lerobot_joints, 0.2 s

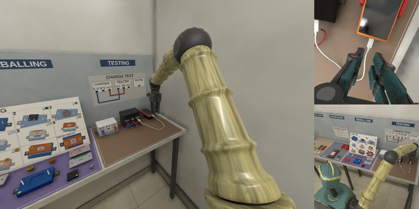R joints 143 16 -13 77 -5 -63 -19, 822 -516 97, 0 0 -100, 2 -100 0, 22. Torso joints 409. Base. Camera 127 -54 475, 77 -53 -36, -57 -82 0
{"j1.pos": 143.0, "j2.pos": 16.1, "j3.pos": -13.2, "j4.pos": 76.9, "j5.pos": -5.2, "j6.pos": -63.3, "j7.pos": -19.1, "grip.pos": 20, "t1.pos": 408.9, "forward.pos": 0.0, "left.pos": 0.0, "turn_left.pos": 0.0}

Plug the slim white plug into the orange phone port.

{"j1.pos": 147.6, "j2.pos": 15.5, "j3.pos": -14.6, "j4.pos": 79.5, "j5.pos": -5.4, "j6.pos": -65.2, "j7.pos": -19.7, "grip.pos": 20, "t1.pos": 408.9, "forward.pos": 0.0, "left.pos": 0.0, "turn_left.pos": 0.0}
